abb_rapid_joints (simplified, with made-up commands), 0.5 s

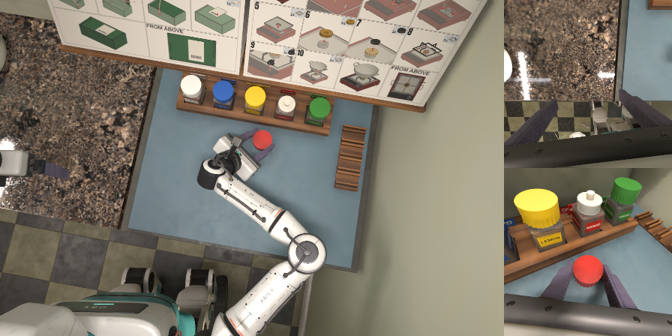R joints 89 48 -100 103 41 -90 104, 586 -361 40, 51 -51 -69, -70 -71 1, 57. L joints 116 34 -80 87 -68 114 -120, 440 175 279, 0 0 -100, 0 -100 0, 128. Torso joints 371. Base. Camera 332 -328 1158, 15 0 -99, 2 -100 1
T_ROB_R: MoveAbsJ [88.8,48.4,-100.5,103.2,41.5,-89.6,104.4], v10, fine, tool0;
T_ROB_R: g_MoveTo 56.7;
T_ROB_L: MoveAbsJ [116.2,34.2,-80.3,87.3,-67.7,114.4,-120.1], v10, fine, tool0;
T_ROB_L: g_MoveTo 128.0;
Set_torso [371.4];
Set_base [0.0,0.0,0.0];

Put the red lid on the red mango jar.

T_ROB_R: MoveAbsJ [94.6,56.7,-98.2,111.3,44.5,-85.8,92.4], v150, fine, tool0;
T_ROB_R: g_MoveTo 46.8;
T_ROB_L: MoveAbsJ [116.0,34.4,-80.3,87.7,-67.7,114.1,-119.9], v10, fine, tool0;
Set_torso [373.6];
